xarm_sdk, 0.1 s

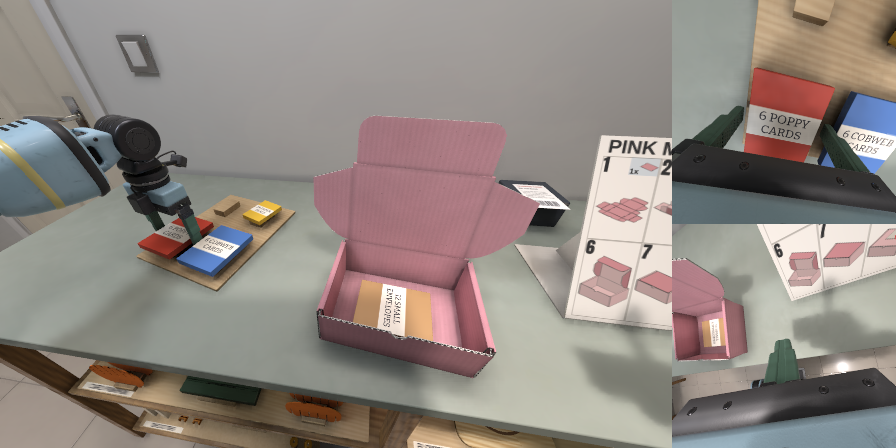R 394 -358 180, 44 20 -87, -1 -97 -23, 0. L 607 415 41, 1 0 -100, -27 -96 0, 107. Base. Camera 231 11 381, 79 10 -60, 12 -99 0
right.set_servo_cartesian([394.4, -358.1, 180.1, -165.2, -25.2, -7.3])
right.set_gripper_position(0)
left.set_servo_cartesian([607.4, 415.5, 40.9, -179.8, -0.5, -15.8])
left.set_gripper_position(826)
base.move(0.0, 0.0, 0.0)

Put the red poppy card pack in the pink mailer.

right.set_servo_cartesian([394.4, -358.0, 180.3, -165.2, -25.2, -7.3])
left.set_servo_cartesian([607.4, 415.6, 40.9, -179.8, -0.5, -15.8])
left.set_gripper_position(772)
base.move(-0.1, 0.0, 0.0)
